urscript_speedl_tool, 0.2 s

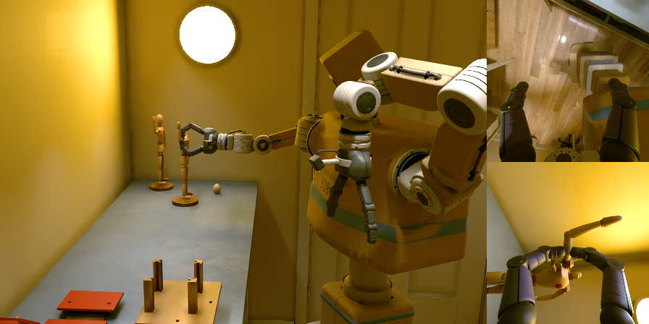R -228 397 1953, -98 -3 19, 5 -99 13, 5, tips 0 -12 130, 0 10 130. L 207 366 1004, 0 100 0, -35 0 94, 126, tips 0 75 146, 0 -74 147. Base. Camera 660, 0 24 97, 100 -1 0

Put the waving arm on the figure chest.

speedl(in_tool([-0.003, -0.021, 0.001, 0.00, 0.00, 0.00]), a=5) # right
rq_move(255) # right
set_thumb([0.000, 0.000, 0.000]) # right
set_index([0.000, 0.000, 0.000]) # right
speedl(in_tool([0.000, 0.000, 0.000, 0.00, 0.00, 0.00]), a=5) # left
rq_move(0) # left
set_thumb([0.000, 0.000, 0.000]) # left
set_index([0.000, 0.000, 0.000]) # left
set_base([0.000, 0.000, 0.00])
